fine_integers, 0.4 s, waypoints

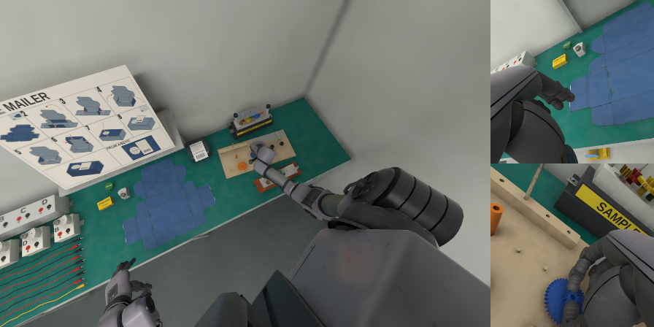R 435 -392 810, 0 0 -100, 88 -48 0, 2, tips 15 32 107, 22 55 109, 5 44 71, -11 40 63, -27 38 57. L 381 348 1005, 0 0 -100, -100 0 0, 96, tips 15 12 123, 26 -105 124, 5 -106 125, -16 -106 122, -40 -102 103. Base. Camera 197 -42 1729, 24 -27 -93, -74 -67 0
43463,-39215,81024,-27031,-16006,69,228,1545,3234,10747,2165,5550,10877,500,4374,7094,-1134,3979,6305,-2713,3777,5660,38097,34754,100525,-22212,22215,-6,9600,1501,1198,12309,2592,-10543,12444,500,-10620,12530,-1612,-10633,12168,-3972,-10203,10318,0,0,0

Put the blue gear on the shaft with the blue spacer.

42741,-39187,83535,-26997,-16060,60,0,1645,3874,10556,2163,4839,10594,500,4379,6596,-1137,3998,5951,-2715,3827,5363,38097,34754,100529,-22207,22217,-8,9600,1501,1196,12309,2592,-10541,12444,500,-10618,12530,-1612,-10633,12168,-3972,-10202,10319,1,1,0
